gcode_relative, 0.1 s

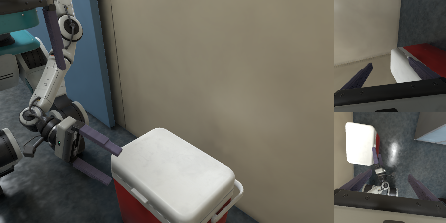R 505 -55 729, 0 0 -100, 0 -100 0, 128. L 563 59 434, 85 36 -37, -34 -15 -93, 128. Camera 1034 -186 940, -60 59 -54, 70 71 -1

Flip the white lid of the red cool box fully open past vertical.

T1 G91 G1 X-0.1 Y0.0 Z-10.3
T2 G91 G1 X0.0 Y-0.1 Z-10.6
